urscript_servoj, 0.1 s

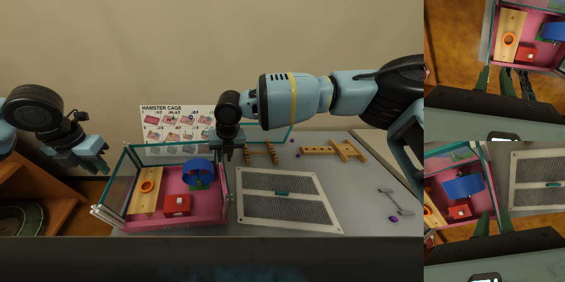R joints 114 18 -110 99 102 -73 72, 425 -44 1030, 0 0 -100, 9 -100 0, 24. L joints 108 73 -91 128 96 -94 55, 338 329 1083, 0 0 -100, 0 -100 0, 24. Torso joints 509. Base. Head 0 45. Camera 106 0 1436, 71 0 -71, 0 -100 0
servoj([1.9939, 0.3094, -1.9199, 1.7289, 1.7763, -1.2702, 1.2587]) # right
rq_move(200) # right
servoj([1.8856, 1.2762, -1.5931, 2.2295, 1.6745, -1.6359, 0.9578]) # left
rq_move(200) # left
set_torso([0.509])
set_base([0.000, 0.000, 0.0000])
set_head([0.0006, 0.7868])

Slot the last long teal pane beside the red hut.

servoj([2.0176, 0.3145, -1.8943, 1.7266, 1.8048, -1.3040, 1.2490]) # right
set_head([-0.0014, 0.7872])
